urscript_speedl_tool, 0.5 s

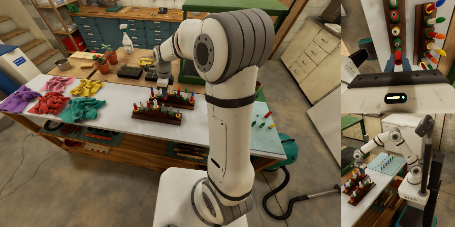R -31 486 523, 0 100 0, 19 0 98, 19. Base. Camera 707, 0 79 62, 100 0 0

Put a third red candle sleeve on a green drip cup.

speedl(in_tool([0.024, -0.004, 0.003, 0.00, 0.00, 0.00]), a=5)
rq_move(255)
set_base([0.000, 0.000, 0.000])
